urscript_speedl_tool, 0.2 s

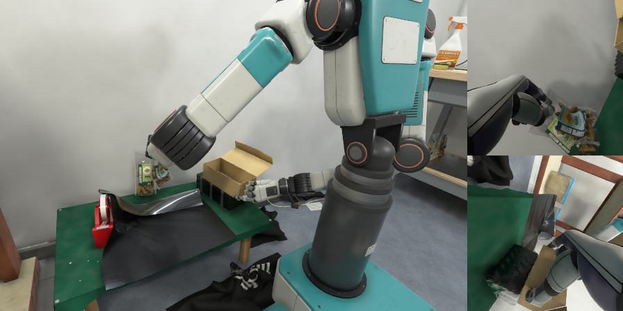R 81 525 810, -65 34 68, -72 0 -69, 58, tips 15 -6 122, 16 101 120, 7 33 70, -8 28 65, -16 31 56. L -263 433 888, -33 84 43, 0 46 -89, 0, tips 22 -44 122, 24 -59 122, 6 -42 120, -8 -30 74, -17 -31 65. Camera 622, 3 42 91, 100 -6 0

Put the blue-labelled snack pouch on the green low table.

speedl(in_tool([0.000, 0.000, 0.000, 0.00, 0.00, 0.00]), a=5) # right
rq_move(137) # right
set_thumb([0.000, 0.000, 0.000]) # right
set_index([0.000, 0.000, 0.000]) # right
set_middle([0.000, 0.000, 0.000]) # right
set_ring([0.000, 0.000, 0.000]) # right
set_little([0.000, 0.000, 0.000]) # right
speedl(in_tool([0.012, -0.009, -0.200, 0.02, 0.39, -0.34]), a=5) # left
rq_move(255) # left
set_thumb([0.000, 0.000, 0.000]) # left
set_index([-0.005, 0.003, -0.003]) # left
set_middle([0.000, 0.000, 0.000]) # left
set_ring([0.000, 0.002, -0.009]) # left
set_little([-0.001, 0.002, -0.010]) # left
